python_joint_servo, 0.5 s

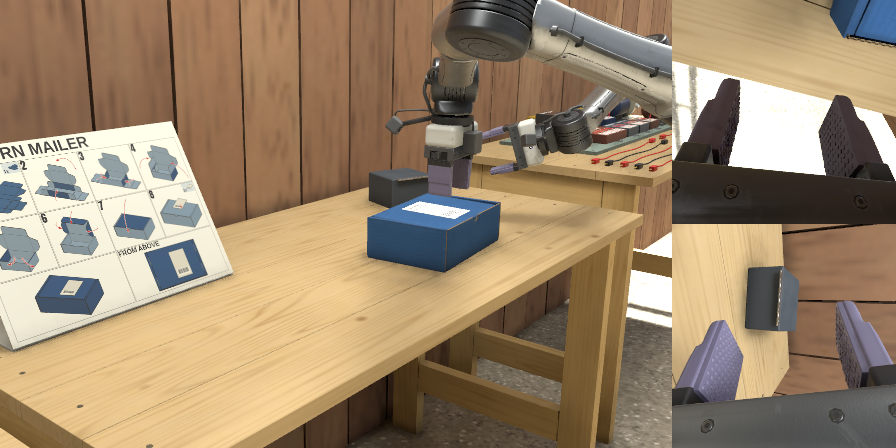R joints 100 54 -124 131 -6 -60 17, 531 -203 161, 93 22 -31, 30 7 95, 70. L joints 121 46 -125 120 103 -70 63, 448 220 178, 1 0 -100, -3 -100 0, 60. Torso joints 250. Camera -43 1379 451, 51 -82 -26, -85 -52 0
right.servo_j([1.741, 0.950, -2.168, 2.288, -0.098, -1.047, 0.297])
right.gripper.move(0.070)
left.servo_j([2.116, 0.800, -2.188, 2.088, 1.798, -1.213, 1.098])
left.gripper.move(0.060)
torso.move(0.250)

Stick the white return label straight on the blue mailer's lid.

right.servo_j([1.739, 0.949, -2.168, 2.287, -0.101, -1.049, 0.298])
left.servo_j([2.103, 0.827, -2.167, 2.095, 1.788, -1.242, 1.092])
